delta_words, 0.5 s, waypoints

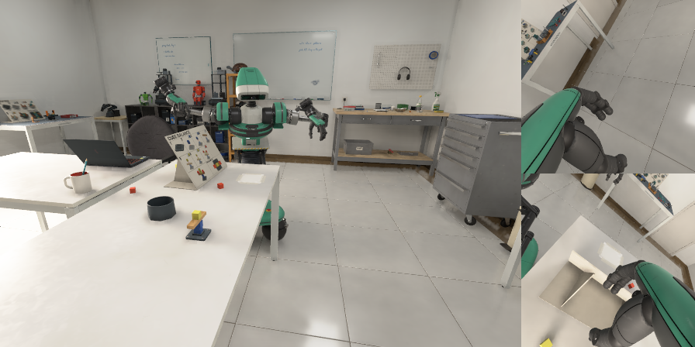R -472 174 1582, 0 100 -1, 97 0 -23, 61, tips 15 9 125, 23 84 126, 6 84 125, -10 40 66, -21 39 60. L 342 297 1577, 0 100 1, -68 0 74, 60, tips 15 -9 124, 24 -84 125, 7 -84 125, -10 -40 66, -22 -39 60. Base. Camera 497, 0 32 95, 100 0 0

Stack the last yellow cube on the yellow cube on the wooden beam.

R right 1 near 1 cw 1t500500500i500499500r500500500l500501499 L right 1 down 1 tipaway 0 close 1t500500500i500499500m500500500r500500499l500500500 B496434543
